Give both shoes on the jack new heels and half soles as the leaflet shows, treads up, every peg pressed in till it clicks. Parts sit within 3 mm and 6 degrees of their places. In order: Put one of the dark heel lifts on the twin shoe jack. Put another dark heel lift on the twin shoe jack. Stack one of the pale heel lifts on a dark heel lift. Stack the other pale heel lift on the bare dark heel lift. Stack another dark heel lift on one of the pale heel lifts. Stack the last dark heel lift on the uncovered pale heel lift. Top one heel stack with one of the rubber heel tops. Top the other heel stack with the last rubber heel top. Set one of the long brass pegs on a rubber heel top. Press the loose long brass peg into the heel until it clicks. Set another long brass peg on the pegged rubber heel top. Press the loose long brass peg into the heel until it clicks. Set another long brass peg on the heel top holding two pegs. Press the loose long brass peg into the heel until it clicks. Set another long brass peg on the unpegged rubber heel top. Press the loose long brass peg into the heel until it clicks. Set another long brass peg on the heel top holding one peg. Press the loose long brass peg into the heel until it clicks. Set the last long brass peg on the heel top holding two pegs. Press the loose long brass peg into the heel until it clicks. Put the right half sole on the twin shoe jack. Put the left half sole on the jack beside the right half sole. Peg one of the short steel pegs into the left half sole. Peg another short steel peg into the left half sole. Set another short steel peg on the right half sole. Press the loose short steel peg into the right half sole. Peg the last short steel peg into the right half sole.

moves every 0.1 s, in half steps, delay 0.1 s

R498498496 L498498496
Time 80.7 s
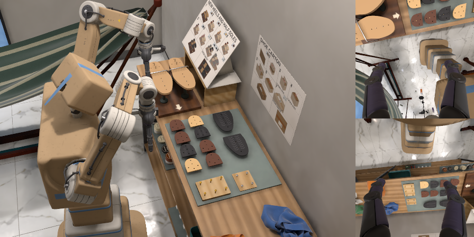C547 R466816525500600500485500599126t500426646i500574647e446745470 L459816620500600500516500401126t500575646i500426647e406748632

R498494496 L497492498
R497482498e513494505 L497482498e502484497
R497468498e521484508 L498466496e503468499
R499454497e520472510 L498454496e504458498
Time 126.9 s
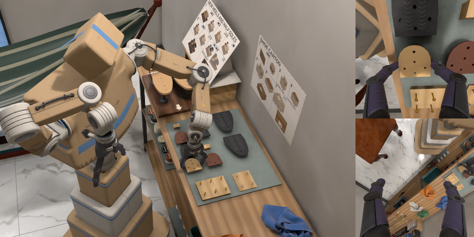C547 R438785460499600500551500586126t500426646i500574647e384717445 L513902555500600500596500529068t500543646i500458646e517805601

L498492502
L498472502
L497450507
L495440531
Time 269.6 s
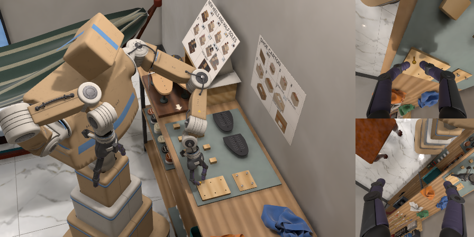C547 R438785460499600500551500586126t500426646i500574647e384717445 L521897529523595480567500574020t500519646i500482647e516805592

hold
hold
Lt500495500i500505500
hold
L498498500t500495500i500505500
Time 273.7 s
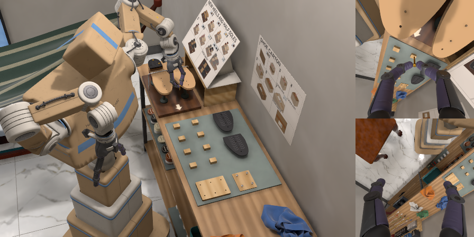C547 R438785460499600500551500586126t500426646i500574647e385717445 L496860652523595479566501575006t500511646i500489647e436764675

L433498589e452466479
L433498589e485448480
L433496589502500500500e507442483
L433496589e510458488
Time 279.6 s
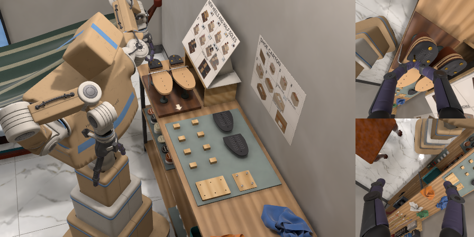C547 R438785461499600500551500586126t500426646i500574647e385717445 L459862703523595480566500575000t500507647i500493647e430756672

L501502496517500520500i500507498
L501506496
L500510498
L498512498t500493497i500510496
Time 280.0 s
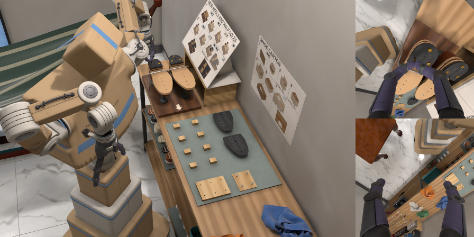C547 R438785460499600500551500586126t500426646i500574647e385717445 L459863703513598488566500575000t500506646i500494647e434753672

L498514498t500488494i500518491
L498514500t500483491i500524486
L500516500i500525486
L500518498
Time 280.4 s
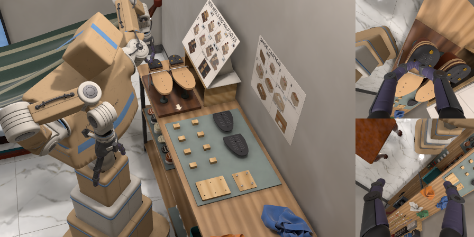C547 R438785460499600500551500586126t500426646i500574647e385717445 L459865703513598488566500575000t500505646i500494647e434754672

L500520500
L500520500
L500518500
hold
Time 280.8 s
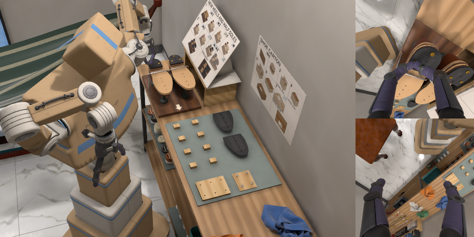C547 R438785460499600500551500586126t500426646i500574647e385717445 L459868703513598488566500575000t500505646i500494646e434757673

hold
hold
L500492500i500524487
L500474500t500492495i500515492
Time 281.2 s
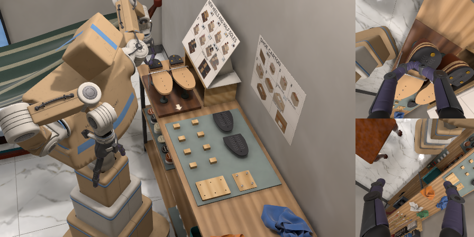C547 R438785460499600500551500586126t500426646i500574647e385717445 L459868703513598488566500575000t500505646i500494646e434757673

L500470500500500500500t500506499i500498498
L500476498t500516500i500486500
L497486496t500515501i500485501
hold
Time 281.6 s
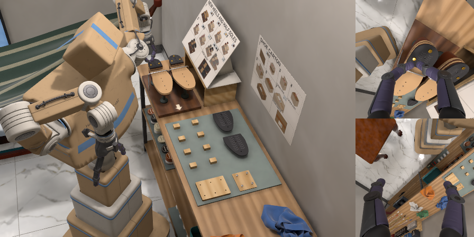C547 R438785461499600500551500586126t500426646i500574647e385717445 L459864703513598488566500575011t500515645i500488646e434753672

hold
hold
Lt500501500i500498500
Lt500513502i500487502
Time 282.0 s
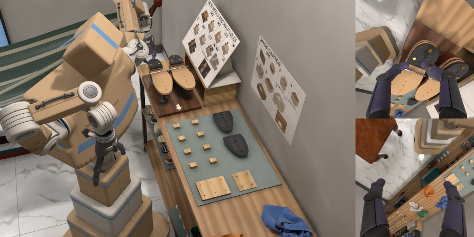C547 R438785461499600500551500586126t500426646i500574647e385717445 L459863703513598488566500575026t500522646i500480647e434753672

Lt500540502i500460502
Lt500562491i500435491
Lt500562480i500434480
Lt500540480i500455479
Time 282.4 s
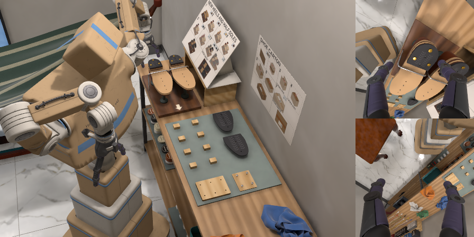C547 R438785460499600500551500586126t500426646i500574647e385717445 L459863703513598488566500575126t500573645i500430647e434753672

Lt500519486
Lt500504496
Lt500504495
Lt500501498 B501499500
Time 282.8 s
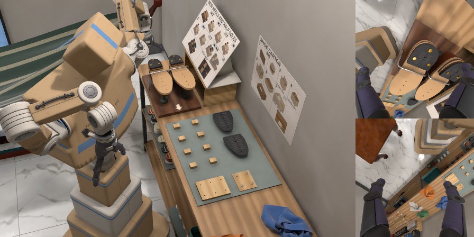C547 R438785461499600500551500586126t500426646i500574647e385717445 L459863703513598488566500575126t500600628i500399629e434753672

B506493500
B516483500
B527472500
B534464500
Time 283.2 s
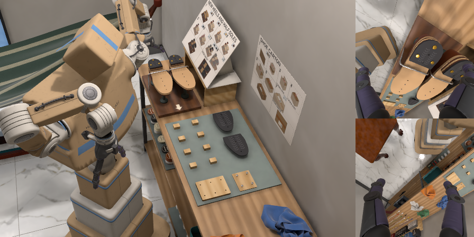C547 R439784456500600499551501586126t500426646i500574647e385717440 L460864698513598487566501575126t500601626i500398629e435752667

B535462500
B532465499
B524473499
B513485500
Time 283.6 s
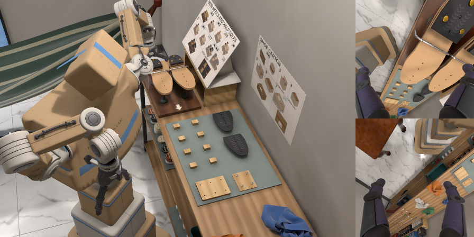C547 R444785433499600500551500586126t500426646i500574647e390717421 L465863675513598488566500575126t500601626i500398629e439753647

hold
hold
hold
hold
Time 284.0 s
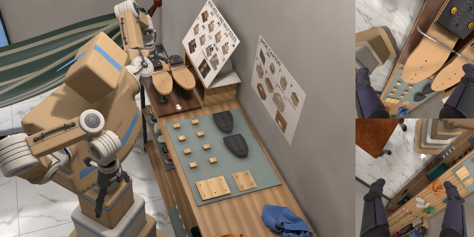C547 R444785432500600500551500586126t500426646i500574647e390717416 L465864674513598488566500575126t500601626i500398629e440753643

hold
hold
hold
hold
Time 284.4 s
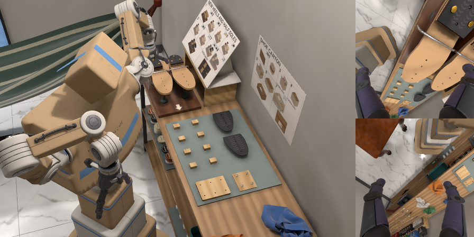C547 R444785431499600500551500586126t500426646i500574647e391717416 L465863673513598488566500575126t500601626i500398629e440753643

hold
hold
L525496468502490502500t500492507i500509505
L555496439502480502500t500488510i500513508
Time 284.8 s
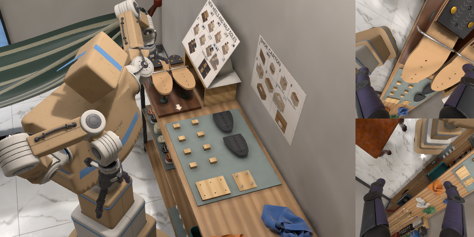C547 R444785432499600500551500586126t500426646i500574647e391717416 L466863673513598488565500576126t500601627i500398629e440753643

L569496425503474504500t500488510i500513508
L573498420503474504500t500488509i500512508
L574502418503474504500t500494505i500506504
L573502418501472504500t500495503i500505503
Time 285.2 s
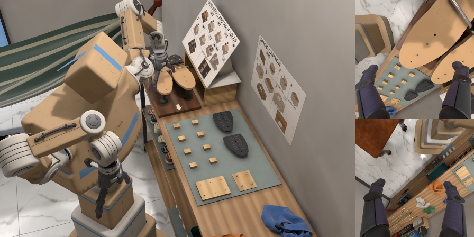C547 R444785431499600500551500586126t500426646i500574647e391717416 L480864658512599493551500586126t500586639i500414639e442749642

L575502418501472504500t500496502i500504503
L575502420501472504500i500506503
L577504422501472504500i500503502e567528512
L578508429501472504500t500496502i500507503
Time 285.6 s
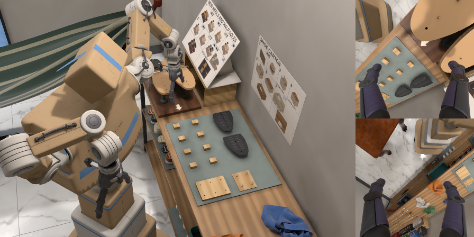C547 R445785431499600500551500586126t500426646i500574647e391717416 L496865641510599497532500595126t500581642i500419642e453751644

L586518440501470504500t500500501i500499500
L590526454501470504500t500496502i500507503
L592534468501472504500t500502499i500497499
L592540478501472504500
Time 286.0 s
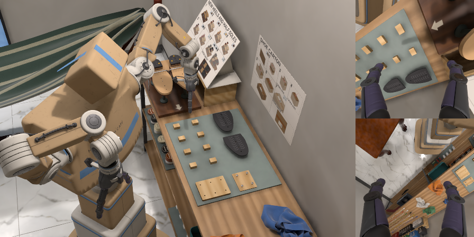C547 R445785431499600500551500586126t500426646i500574647e391717416 L516870629507600499511500599126t500578644i500423644e471760645

L589544488501472504500
L590546494501474504500
L591546498501474504500
L595548498503474504500
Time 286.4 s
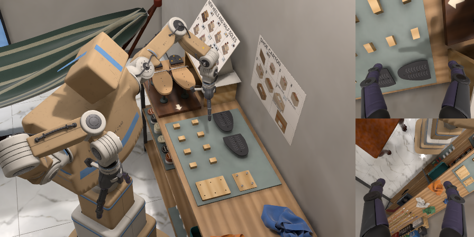C547 R445785431500600500551500586126t500426646i500574647e390717416 L535880627503600500491501600126t500581642i500420643e489774640

L593546498502474502500
L587544497500476502500
L561530501502482502500
L535514501502490500500
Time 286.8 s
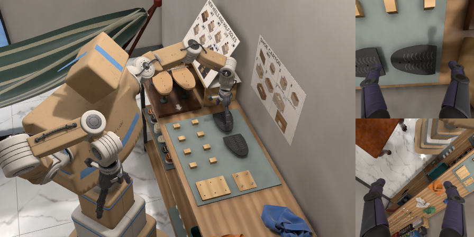C547 R445785431500600500551500586126t500426646i500574647e390717416 L554890626499600499473501596126t500581642i500419643e506790627

L512502502
hold
hold
hold
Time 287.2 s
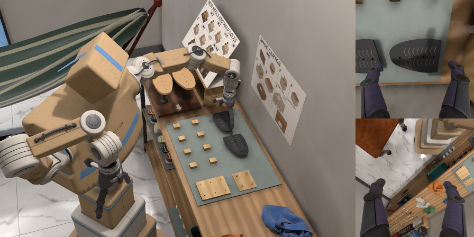C547 R444785431500600500551500586126t500426646i500574647e390717416 L557891626499600500470500595126t500581642i500419643e511794621

hold
hold
hold
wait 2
L491512497
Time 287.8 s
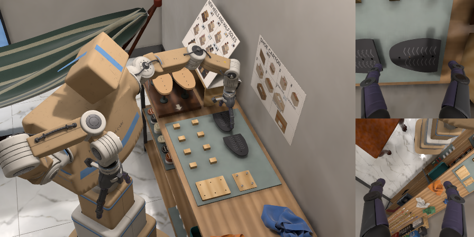C547 R445785431499600500551500586126t500426646i500574647e390717416 L557891626500600500470500596126t500581642i500419643e510794621

L490528498
L491532497500498500500
L494528499
L496522499502500498500
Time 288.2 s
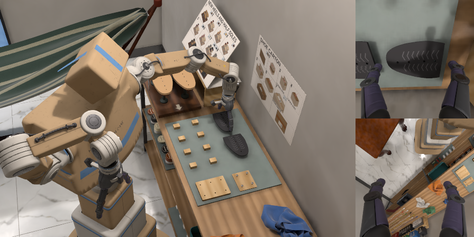C547 R445785431499600500551500586126t500426646i500574647e390717416 L556897626499600500470500595126t500581642i500419643e511797620

L496518499
L498510498
hold
hold
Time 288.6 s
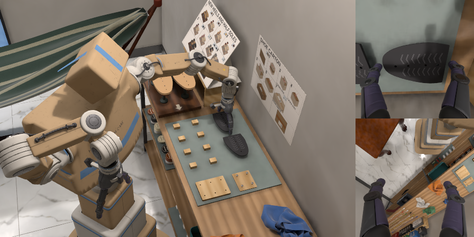C547 R445785431499600500551500586126t500426646i500574647e390717416 L556901626500600500470500595126t500581642i500419643e511800618

hold
Lt500486504i500512504
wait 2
L496496499t500504500i500508504
Lt500502501i500513505
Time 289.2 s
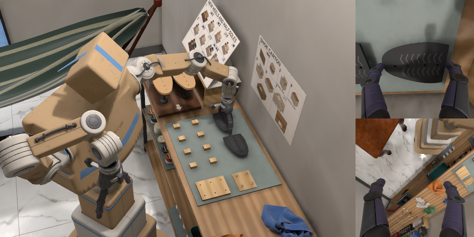C547 R445785431499600500551500586126t500426646i500574647e390717416 L556901626500600501470500595126t500573644i500424644e511800618

hold
Lt500495502i500510502
Li500508502
L496484501t500495502
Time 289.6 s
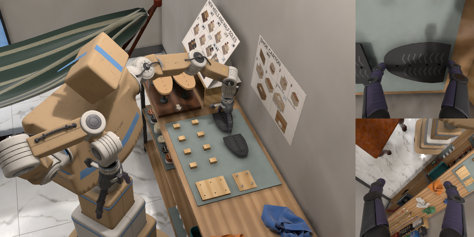C547 R445785431499600500551500586126t500426646i500574647e390717416 L556901626500600500470500595126t500578644i500428646e511800618

L496460499
L484440498
L462432500
L438432501
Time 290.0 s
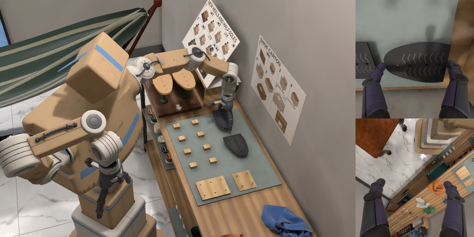C547 R445785431499600500551500586126t500426646i500574647e390717416 L555895626500600501470499595126t500578644i500428646e509795623

L417438502
L405442502
L401444503496498503500
L399442503e429434539
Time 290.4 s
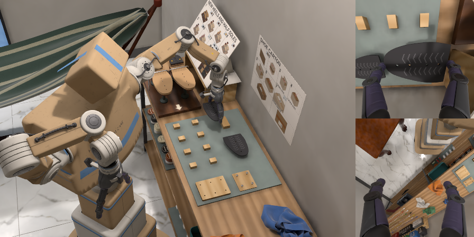C547 R444785431499600500551500586126t500426646i500574647e390717416 L540882627501600502470499595126t500578644i500428646e496780636

L400444505
L400448509
L398452520
L404460533
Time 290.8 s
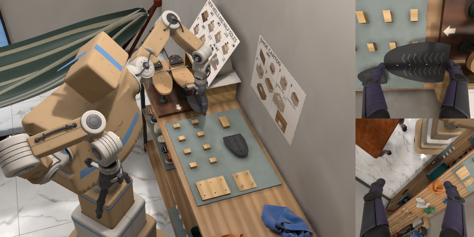C547 R445785431499600500551500586126t500426646i500574647e391717416 L520871629501600501469499595126t500578644i500428646e480766644

L406468549
L413478564e419462500
L420488573500498500500
L423494580t500494502i500506502
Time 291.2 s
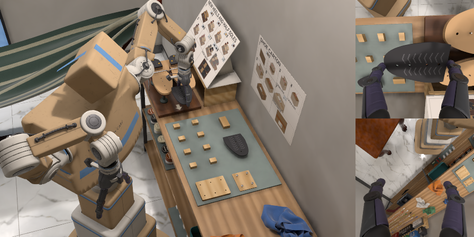C547 R445785431499600500551500586126t500426646i500574647e391717416 L501865638500600500469500595126t500578644i500428646e462755645

L424496582
L427498582
L429502582
L443508567
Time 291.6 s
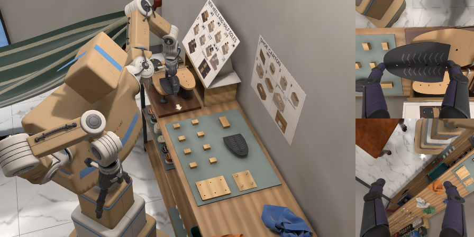C547 R444785431499600500551500586126t500426646i500574647e391717416 L485864655500600500468500595126t500577644i500427646e451751644

L471512537
L490510514
hold
L498498498
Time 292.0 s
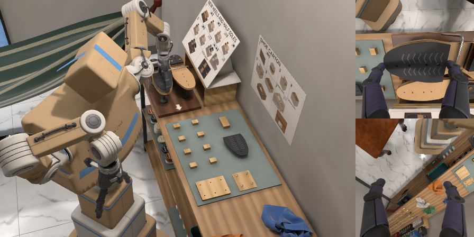C547 R444785432499600500551500586126t500426646i500574647e391717416 L478867665500600500469500595126t500577644i500427646e448753644

hold
hold
L498498498502500500500
L498502498504500501500
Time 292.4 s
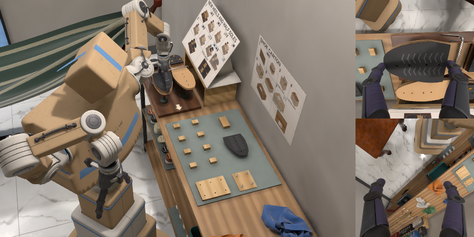C547 R444785431499600500551500586126t500426646i500574647e391717416 L478867665500600500468500595126t500577644i500427646e448753644

L499504496504500501500
L499506496504500501500
L497506496504500501500
L498506498
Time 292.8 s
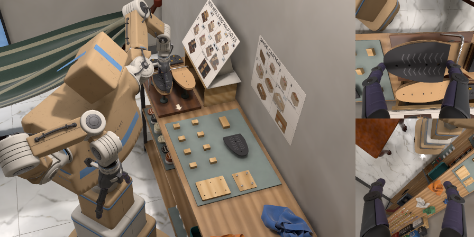C547 R445785431499600500551500586126t500426646i500574647e391717416 L478869665499600503468497595126t500577644i500427646e449754644

L498506498
L498506498
L498504500
L498504500
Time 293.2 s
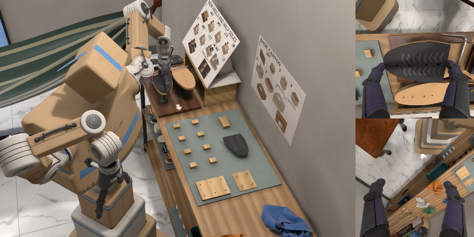C547 R444785431499600500551500586126t500426646i500574647e391717416 L478871665499600504468496595126t500577644i500427646e450755645

L498504500
hold
L498496498
hold
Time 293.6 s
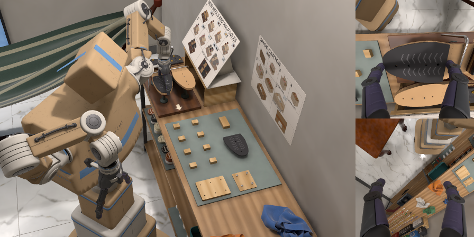C547 R444785431499600500551500586126t500426646i500574647e391717416 L478872665499600504468496595126t500576645i500426645e450756645

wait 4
Lt500497502i500506502
Lt500499501i500502501
Lt500501500i500499500
Lt500503498i500496499
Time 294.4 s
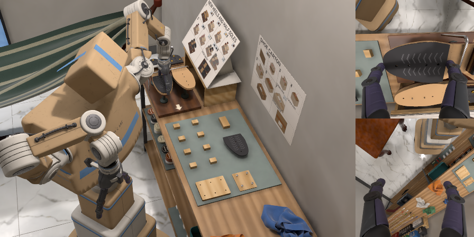C547 R445785431499600500551500586126t500426646i500574647e391717416 L478871665499600504468496595126t500577645i500425645e450755645

Lt500505497i500494498
Lt500505497i500494497
Lt500503499i500496498
Lt500501500i500499499
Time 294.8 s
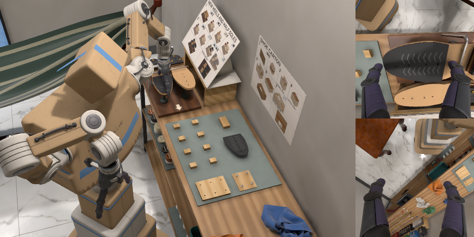C547 R444785431499600500551500586126t500426646i500574647e391717416 L477871665499600504468496595126t500582642i500419643e450755645

Lt500499500
hold
Lt500499500
hold
L500492498
L506472489
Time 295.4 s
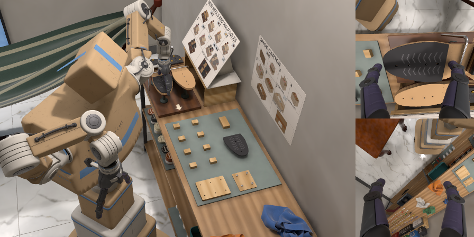C547 R444785431499600500551500586126t500426646i500574647e391717416 L478871665499600504468496595126t500581642i500419643e450755645

L518458473
L542468445
L563486422
L574496412498500500500
